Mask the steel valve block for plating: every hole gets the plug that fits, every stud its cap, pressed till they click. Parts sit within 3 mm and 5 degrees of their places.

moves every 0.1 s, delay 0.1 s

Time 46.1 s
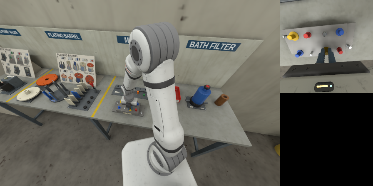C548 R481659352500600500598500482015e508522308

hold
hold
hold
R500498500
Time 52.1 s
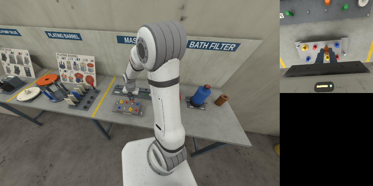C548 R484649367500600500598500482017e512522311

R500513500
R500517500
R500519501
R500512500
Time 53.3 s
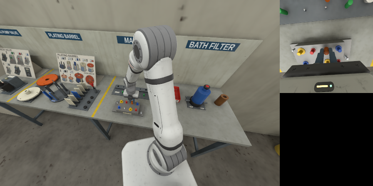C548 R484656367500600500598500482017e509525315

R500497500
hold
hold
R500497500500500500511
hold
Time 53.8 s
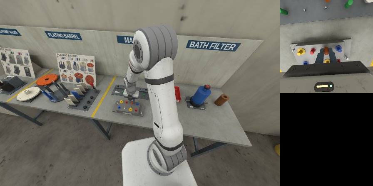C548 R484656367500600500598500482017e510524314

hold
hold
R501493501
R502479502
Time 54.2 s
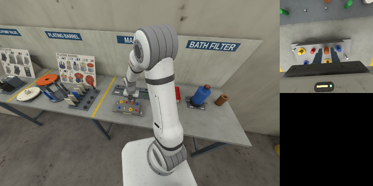C548 R484655367500600500598500482028e510524314

R510474511
R523481526
R533494540
R537506544
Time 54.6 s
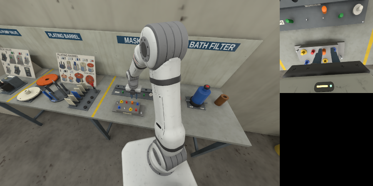C548 R492647376499600500598501482028e515523314

R536514542
R534519539
R528520533
R520518524
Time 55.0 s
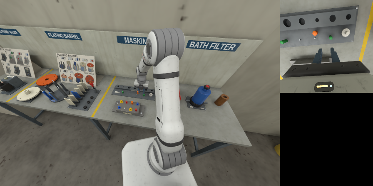C548 R506654392499600500598501482028e519530327

R512512514
R505506505
hold
hold
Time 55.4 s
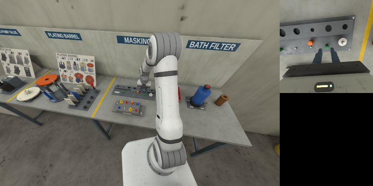C548 R509657396500600500598500482028e520532331

hold
R501508500
R502515500
R502518501
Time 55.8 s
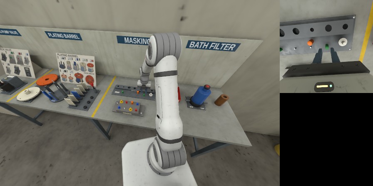C548 R510660396500600500598500482028e520534333

R501515500
R500511500
R500507500
R500503500
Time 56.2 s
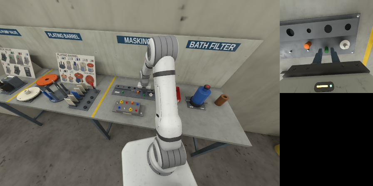C548 R510665396500600500598500482028e520536336

hold
hold
R500500500500500500472
hold
hold
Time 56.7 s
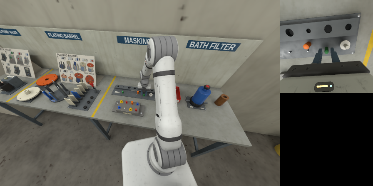C548 R510666396500600500598500482028e520536336

hold
hold
hold
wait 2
R500486500
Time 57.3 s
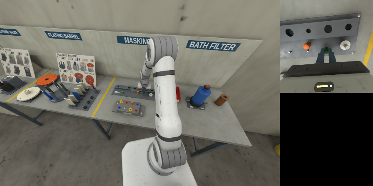C548 R510666396500600500598500482013e520536336

R497473497
R486467485
R474471472
R466476465
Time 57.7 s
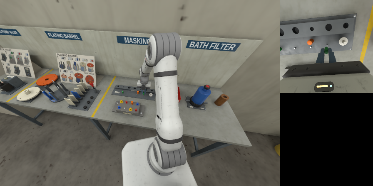C548 R506656392500600501598500482013e518529326

R463480463
R462485462499500500500
R462488461
R462490460
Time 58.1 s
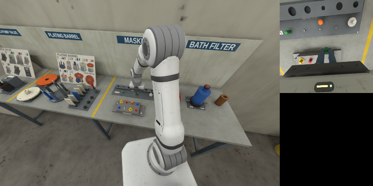C548 R491648377500600500598500482013e513523313

R462492460
R463495462
R465499465
R474504473
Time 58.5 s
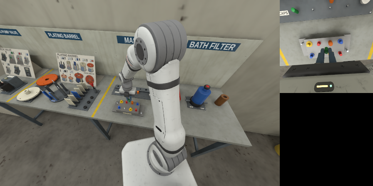C548 R475645361500600500598500482013e509520304

R483507482
R492506492
R497503498
hold
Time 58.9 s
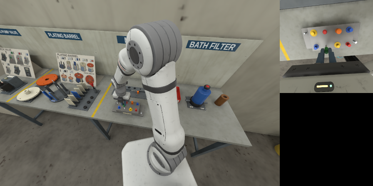C548 R469647354500600500598500482013e507521303

hold
R500504500
R500508499
R500510499
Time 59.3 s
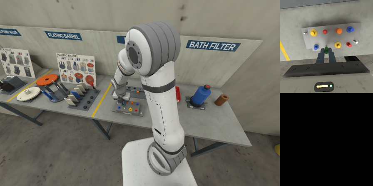C548 R469649354500600500598500482013e506521304

R500510500
R500513500
R500517500
R500516500
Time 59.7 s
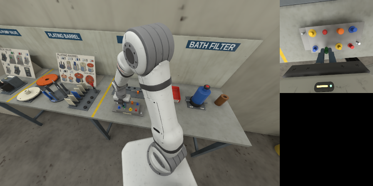C548 R469654354500600500598500482013e504523308

R500512500
R500511501
R500513501
R500514501
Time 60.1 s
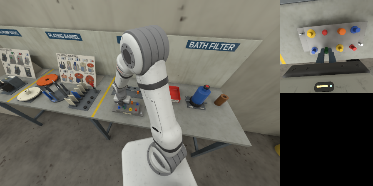C548 R469656355500600500598500482014e502524310

hold
hold
hold
R500504500
R500498500
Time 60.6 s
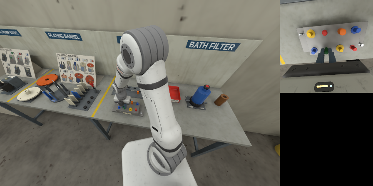C548 R469656354500600500598500482013e502524309

R500497500
hold
hold
R500496500500500500515
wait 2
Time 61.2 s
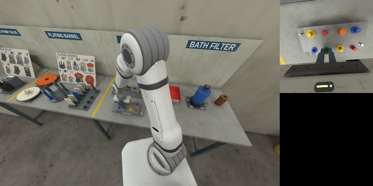C548 R469656354500600500598500482017e503523308

hold
R500501500
hold
R500494500
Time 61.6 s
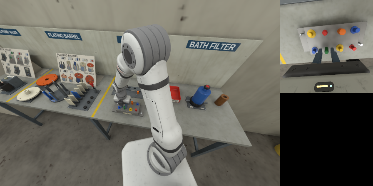C548 R469656354500600500598500482028e503523308

R500482502
R498476511500496500500
R495479527500488500500
R491488542500483500500
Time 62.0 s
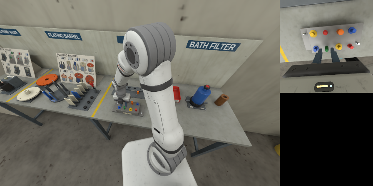C548 R468648357500600500599500486028e505522307

R489497548500481500500
R490504548500480500500
R490507548500480500500
R490510548500480500500
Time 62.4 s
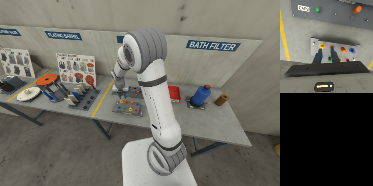C548 R464647377500600500599500514028e501529319

R490512548500480500500
R491514545501480500500
R491514543501481500500
R492514536501483500500
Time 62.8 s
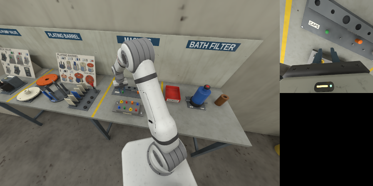C548 R460653396500600500591500541028e496540332

R495512526500486501500
R497509515500491501500
hold
R499501501501499500500
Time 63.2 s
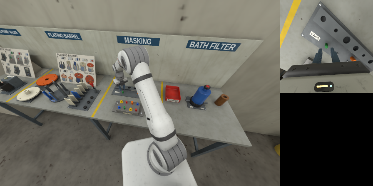C548 R458657405500600499583501556028e495546338

hold
hold
R500507500
R500514499
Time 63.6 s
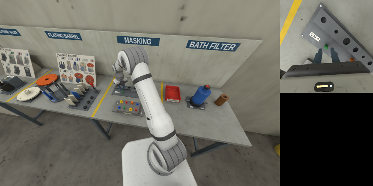C548 R458657406500600500582500557028e494547338

R500518499
R499516500
R500512500
R500507500
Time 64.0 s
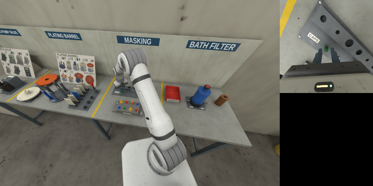C548 R458664405500600500582500557028e493550340

hold
hold
R500500500500500500472
hold
hold
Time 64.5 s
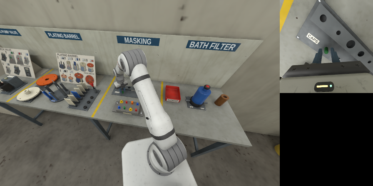C548 R458666406500600500582500557028e493550340

hold
hold
hold
hold
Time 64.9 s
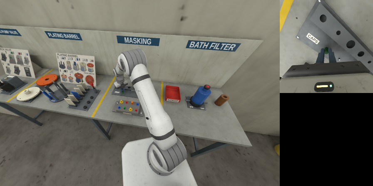C548 R458666406500600500582500557013e493550340

hold
R500491499
R500483498500499500500
R498475493500492500500
R496474487500485500500
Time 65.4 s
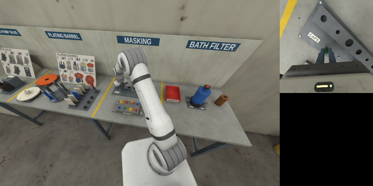C548 R458660404500600500580500560013e494547338

R494479478500481500500
R494486472500480500500
R493492468500480500500
R492495466499480500500
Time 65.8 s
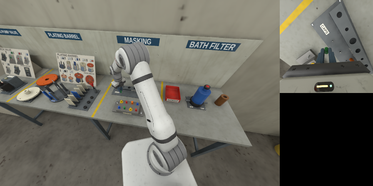C548 R455653394500600501560500580013e494539330

R492498466499481500500
R492499467500481500500
R492501468500480500500
R493502470500481500500
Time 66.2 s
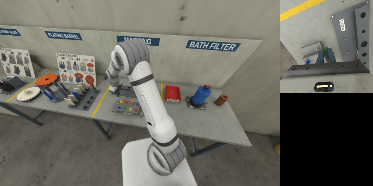C548 R452653380500600500535500594013e494534322

R494504477499484500500
R496505485500488500500
R498504493500494500500
hold
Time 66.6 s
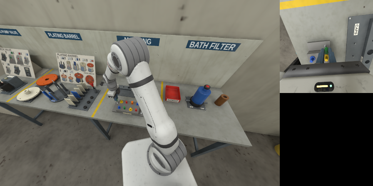C548 R450655373500600500518500598013e493533319

hold
hold
R500504499
R500508499
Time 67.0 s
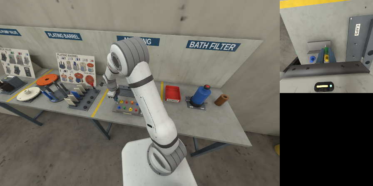C548 R450655373500600500519500598013e492533319

R500510499
R500510500
R500513500
R500517500
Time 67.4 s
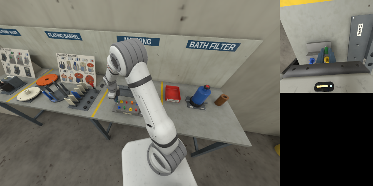C548 R450659373500600500519500598013e491535321

R500520501
R500513500
R500510500
R500513501
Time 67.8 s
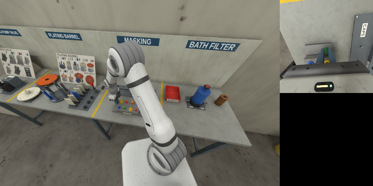C548 R450663373500600501519499598013e489537323

R500514501
hold
hold
hold
R500505500
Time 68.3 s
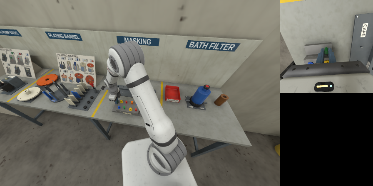C548 R449664373500600500519500598013e489537324

R500498500
R500497500
hold
hold
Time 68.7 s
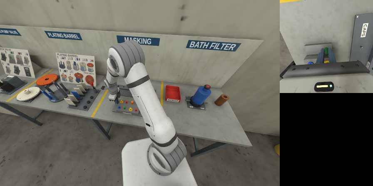C548 R450663372500600500519500598013e490537322

R500497500500500500519
hold
hold
hold
R500500500
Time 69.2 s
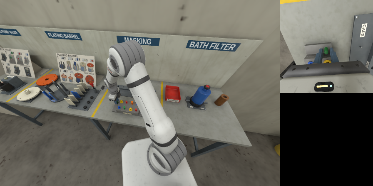C548 R450663373500600500519500598032e490536322

hold
R501493500
R501481501
R508471506
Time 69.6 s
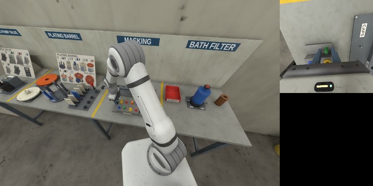C548 R450661372500600500519500598032e491535321

R521468514
R533474523
R539485528
R542495530
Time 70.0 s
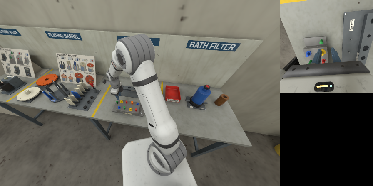C548 R460649380500600500519500598032e500530320

R543502531
R544506531
R543509531
R541511529
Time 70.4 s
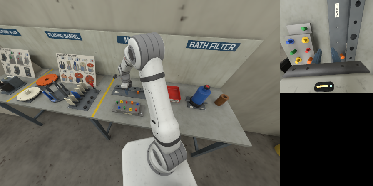C548 R478650392500600500519500598032e507533328

R539513527
R533513523
R524512517
R514508510
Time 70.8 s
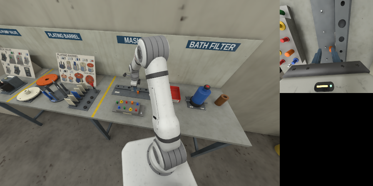C548 R493655403500600500519500598032e512537335

R506504504
hold
hold
hold
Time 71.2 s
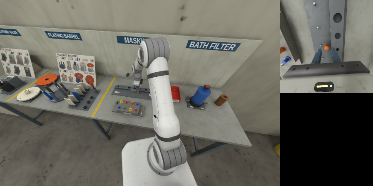C548 R495657405500600500519500598032e513538336

R501506500
R502513500
R501516500
R500514500
R500510500
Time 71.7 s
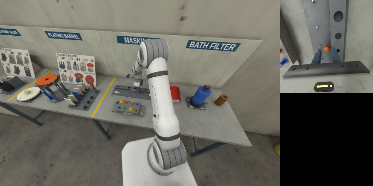C548 R495662405500600500519500598032e513540339

R500507499
hold
R500501500
hold
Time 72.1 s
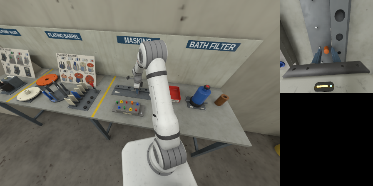C548 R495665405500600500519500598032e512541340

R500500500500500500468
hold
hold
hold
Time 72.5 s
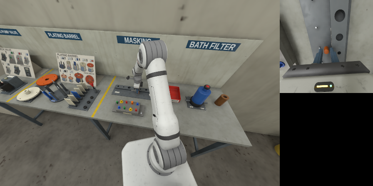C548 R495665405500600500519500598018e512541340

hold
hold
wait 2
R501487499
R501475495
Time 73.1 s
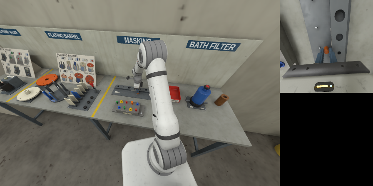C548 R496663405500600500519500598017e513540339

R503473478
R504480460
R506486449
R506489447499500500500
